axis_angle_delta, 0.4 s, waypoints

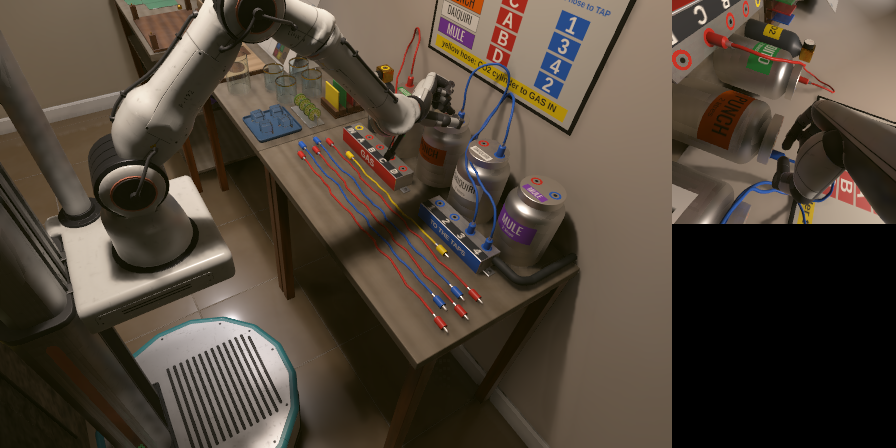R 875 19 228, 89 -30 -35, 33 94 3, 5, tips 23 48 153, 26 84 156, 9 64 89, -15 61 79, -32 59 72. Base. Camera 69 -695 866, 36 59 -72, 87 -50 2

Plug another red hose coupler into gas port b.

position: -8.1 -3.1 1.0; rotation: -0.71 0.52 -0.47 0.1; gripper: 1.2; thumb: 0.1 -0.5 0.1; index: -0.1 0.6 0.0; middle: 0.0 -0.2 1.4; ring: 0.0 -0.3 0.8; little: 0.1 -0.3 0.6
base: 0.0 0.0 0.0
